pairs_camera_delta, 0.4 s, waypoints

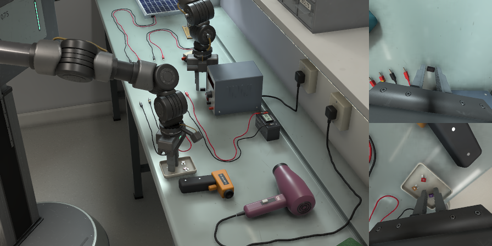R -34 125 1681, 2 83 55, -34 53 -78, 17. L 66 -132 2064, 2 88 48, 100 0 -4, 26. Camera 1051, -2 -83 -55

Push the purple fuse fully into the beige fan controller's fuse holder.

R: position x=+0 y=+2 z=+2 grip=-17 | L: position x=+0 y=+0 z=+0 grip=-26
